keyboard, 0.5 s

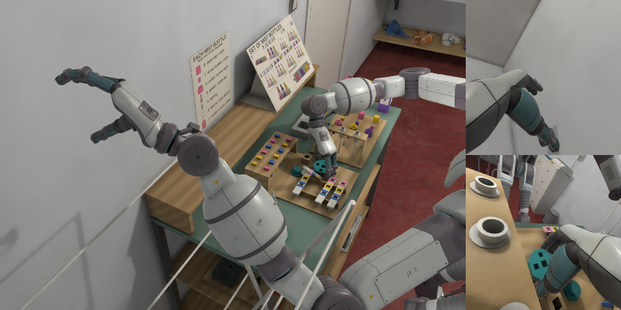R 329 1126 1219, -2 100 -1, 23 -1 -97, 93, tips 21 1 153, 34 114 155, 9 115 155. L -319 456 685, -97 18 16, 17 98 -10, 119, tips 21 14 152, 30 -130 154, 6 -130 154. Camera 1158, -2 65 76, 100 4 0

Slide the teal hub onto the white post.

R> a1 f3
